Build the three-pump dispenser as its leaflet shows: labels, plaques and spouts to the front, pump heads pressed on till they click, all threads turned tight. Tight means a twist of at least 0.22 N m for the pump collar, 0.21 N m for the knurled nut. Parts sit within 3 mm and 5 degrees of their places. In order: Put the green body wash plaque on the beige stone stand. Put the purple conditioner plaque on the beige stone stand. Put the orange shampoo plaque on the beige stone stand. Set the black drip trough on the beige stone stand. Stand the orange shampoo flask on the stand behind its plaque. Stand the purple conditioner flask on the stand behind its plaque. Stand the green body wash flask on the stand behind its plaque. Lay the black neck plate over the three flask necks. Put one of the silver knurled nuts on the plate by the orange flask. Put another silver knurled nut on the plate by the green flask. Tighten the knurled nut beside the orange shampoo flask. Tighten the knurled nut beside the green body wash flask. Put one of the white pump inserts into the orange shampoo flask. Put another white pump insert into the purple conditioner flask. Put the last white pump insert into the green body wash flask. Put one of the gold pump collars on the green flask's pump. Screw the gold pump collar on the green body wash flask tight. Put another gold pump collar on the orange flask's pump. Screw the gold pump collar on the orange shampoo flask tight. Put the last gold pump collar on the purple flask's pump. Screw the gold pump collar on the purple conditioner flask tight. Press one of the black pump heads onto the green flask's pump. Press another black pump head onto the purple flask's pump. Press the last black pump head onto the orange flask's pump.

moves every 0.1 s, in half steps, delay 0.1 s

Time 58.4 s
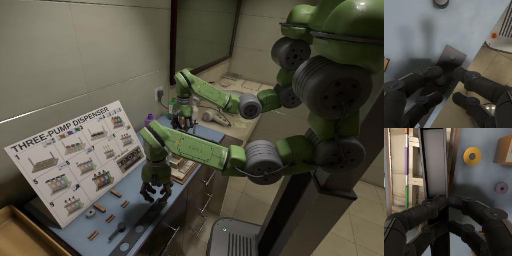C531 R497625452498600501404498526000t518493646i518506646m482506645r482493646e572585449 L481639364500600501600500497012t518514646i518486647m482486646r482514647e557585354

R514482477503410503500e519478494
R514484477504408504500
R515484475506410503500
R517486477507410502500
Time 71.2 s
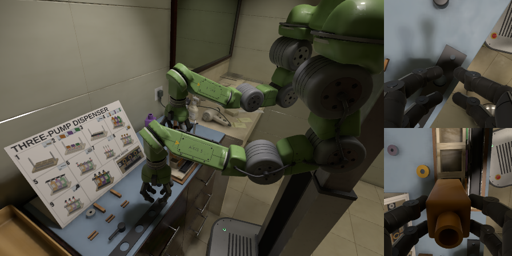C531 R492612419497599512588509453044t518471646i518531646m482531646r482471646e564571436 L481639364500600501600500497012t518514646i518486647m482486646r482514647e557585354

R503502500500500500500
hold
hold
hold
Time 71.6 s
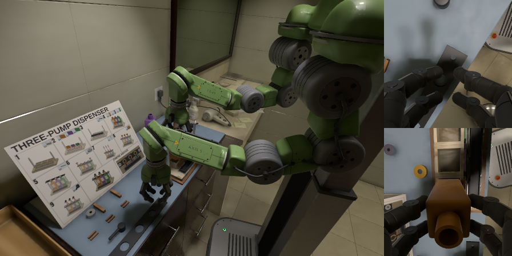C531 R492613419497599512588509453044t518471646i518531646m482531646r482471646e565572436 L481639364500600501600500497012t518514646i518486647m482486646r482514647e557585354

R504510499500498500500
R504520499e504508502
R504516496
R503506494
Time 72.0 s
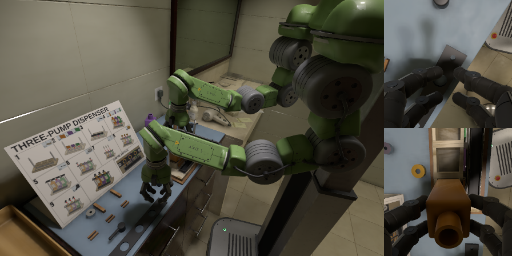C531 R493616419497599512588509454044t518471646i518531646m482531646r482471646e565573436 L481639364500600501600500497012t518514646i518486647m482486646r482514647e557585354

R501502501494500500500
R501504510490500498500
R499508517486500497500
R498508521482500495500
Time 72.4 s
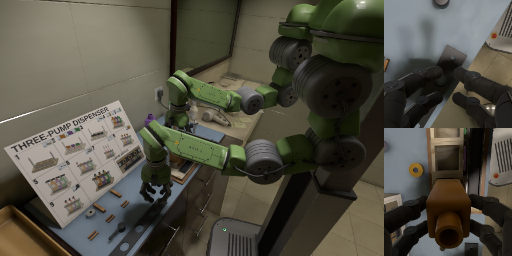C531 R492617419497600509588507454043t518471646i518531646m482531646r482471646e565574437 L481639364500600501600500497012t518514646i518486647m482486646r482514647e557585354

R498504515
hold
R503496500500500500500
hold
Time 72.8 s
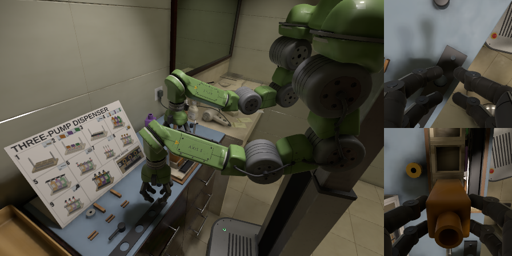C531 R492619422500600501589501453044t518471646i518531646m482531646r482471646e565575439 L481639364500600501600500497012t518514646i518486647m482486646r482514647e557585354

hold
hold
R501514501
R501528501
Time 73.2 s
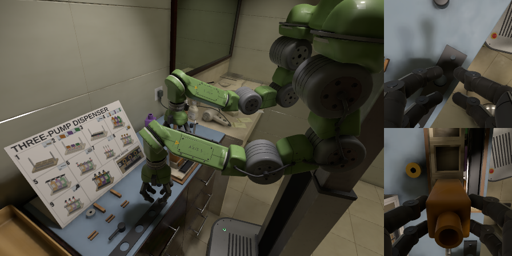C531 R492619422500600501588501453044t518471646i518531646m482531646r482471646e565575439 L481639364500600501600500497012t518514646i518486647m482486646r482514647e557585354

R503524500
R503512500
hold
hold
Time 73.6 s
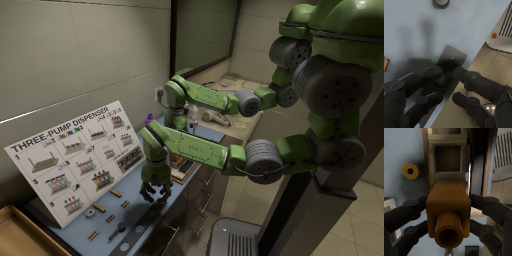C531 R491624422500600501589501453043t518471646i518531646m482531646r482471646e565578440 L481639364500600501600500497012t518514646i518486647m482486646r482514647e557585354

hold
R503502500t500517495i500474492m500474492r500525492
Rt500506498i500491498m500491498r500509498
R504500502t500499500i500501500m500501500r500499500
Rt500499500r500499500
Rt500499500i500502500m500502500r500499500
Rt500499500i500502500m500502500r500499500
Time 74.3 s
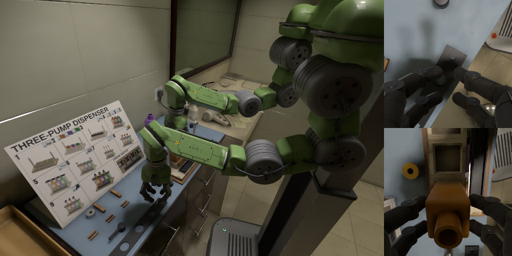C531 R492624422500600501588501453048t518468647i518533646m482532646r482468646e565578440 L481639364500600501600500497012t518514646i518486647m482486646r482514647e557585354

Rt500495500i500506500m500505500r500495500
Rt500489500i500508500m500508500r500490500
Rt500492500i500506500
Rr500495500
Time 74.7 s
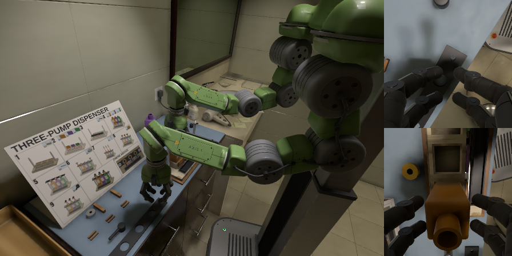C531 R492624422500600501588501453058t518463647i518537646m482537646r482464646e565579440 L481639364500600501600500497012t518514646i518486647m482486646r482514647e557585354

Rr500499500
hold
R501492501
R501468501500492500500
R500440503500480500500
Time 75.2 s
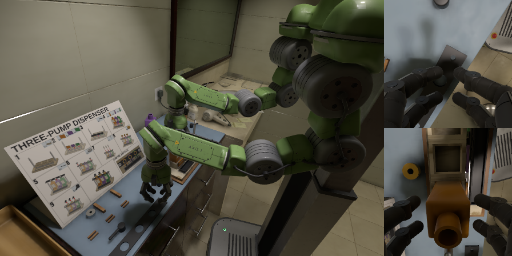C531 R492624422500600501588501453065t518459647i518540646m482541646r482459646e565578440 L481639364500600501600500497012t518514646i518486647m482486646r482514647e557585354

R494418514500458500500
R485414528500436500500
R466442555500426500500
R450476578500422500500
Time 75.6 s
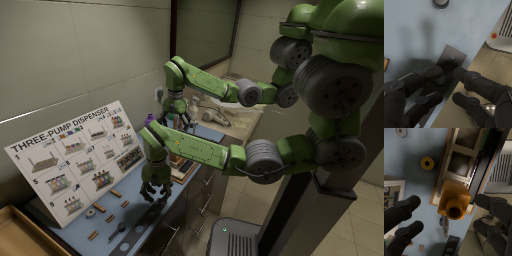C531 R489607426499600501599501489065t518459647i518540646m482541646r482459646e563567440 L481639364500600501600500497012t518514646i518486647m482486646r482514647e557585354

R442496588500422500500
R442502591500424500500
R442504591500424500500
R443502589501424501500e445480534
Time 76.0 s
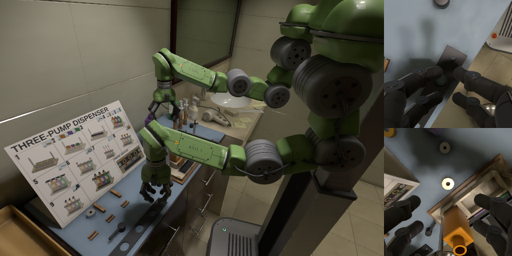C531 R476606445501600500589499545065t518459647i518540646m482541646r482459646e553559446 L481639364500600501600500497012t518514646i518486647m482486646r482514647e557585354

R443502589500424503500
R443506589500424503500
R442510588500422503500
R445518582500426503500
